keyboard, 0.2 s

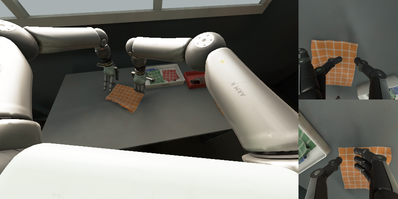R -51 542 455, 0 100 0, -33 0 -94, 30, tips 0 -25 145, 23 23 147, 0 23 147, -23 23 147. L -252 540 528, 1 100 1, 33 -1 94, 30, tips 0 25 145, 23 -101 131, 0 -23 147, -23 -102 129. Base. Head 5 56. Camera 1444, 0 83 55, 100 0 0

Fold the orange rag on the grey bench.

R> a11 f1 w6 L> a6 f2 w6
